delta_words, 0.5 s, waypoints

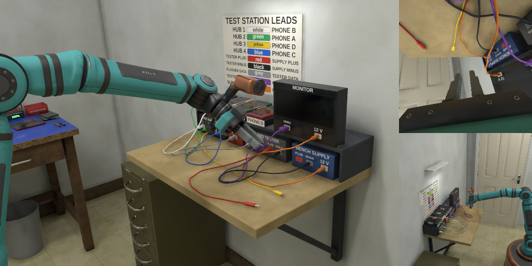R 136 395 1026, 69 64 -34, 45 -1 89, 20. Camera 535, -2 33 94, 100 7 0

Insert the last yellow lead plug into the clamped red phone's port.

R right 25 down 40 near 35 cw 25 tipleft 1
